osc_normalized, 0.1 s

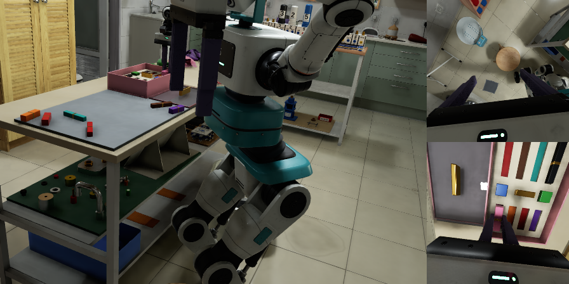R 89 -691 89, 0 0 -100, 70 -72 0, 21. L 405 472 324, 0 0 -100, 0 -100 0, 128. Base. Camera 629 1069 508, -39 -84 -38, -92 38 10

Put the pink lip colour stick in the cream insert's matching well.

[0.000, 0.000, -0.020, 0.000, 0.000, 0.000, 0.74, 0.000, 0.000, 0.000, 0.000, 0.000, 0.000, -1.00, 0.000, 0.000, 0.000]
